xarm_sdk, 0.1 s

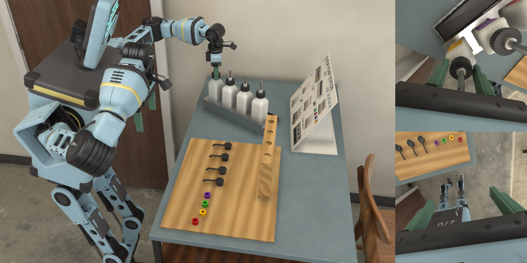R 318 -181 433, 0 0 -100, 0 -100 0, 110. L 394 533 192, 0 0 -100, 22 -98 0, 48. Base. Camera 741 -1183 1172, -20 77 -60, 97 23 -4
right.set_servo_cartesian([317.7, -181.2, 432.7, 179.9, 0.2, 0.0])
right.set_gripper_position(850)
left.set_servo_cartesian([394.2, 532.8, 191.7, -179.8, -0.3, 12.7])
left.set_gripper_position(371)
base.move(0.0, 0.0, 0.0)

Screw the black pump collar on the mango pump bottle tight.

right.set_servo_cartesian([317.8, -181.2, 432.7, 179.9, 0.2, 0.0])
left.set_servo_cartesian([394.2, 532.8, 191.7, -180.2, -0.6, 34.7])
